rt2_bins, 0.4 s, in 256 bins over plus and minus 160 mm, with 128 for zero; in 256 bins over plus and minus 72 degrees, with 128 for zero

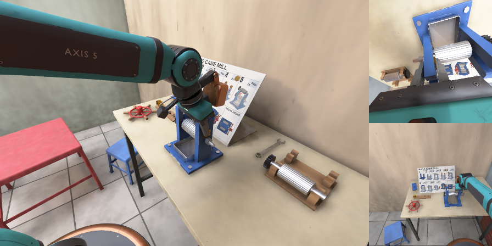R 518 -140 142, 35 -12 -93, 34 94 1, 27. Camera 134 -351 448, 68 50 -54, 58 -81 -1

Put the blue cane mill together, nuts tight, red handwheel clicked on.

0 128 127 127 128 128 128 169
